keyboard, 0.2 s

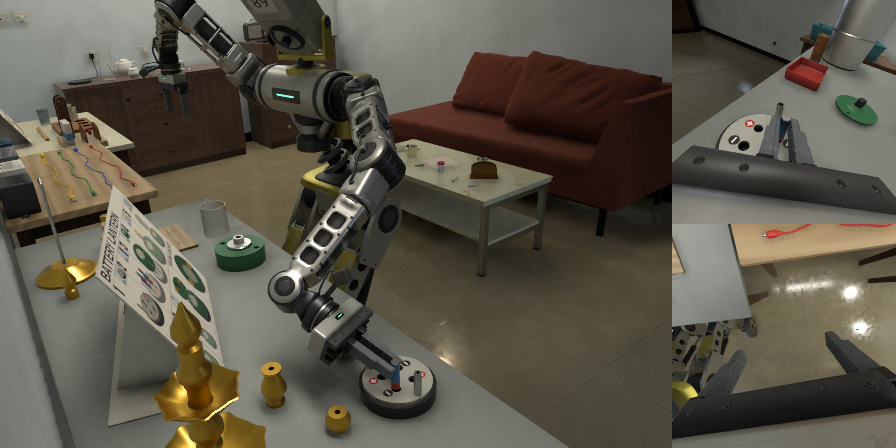R -543 339 1755, 0 100 0, -66 0 75, 110. L 52 541 666, 77 36 -53, -57 0 -82, 13. Base. Camera 614, -2 41 91, 100 6 0

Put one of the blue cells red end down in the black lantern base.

L> f1 w1 x12
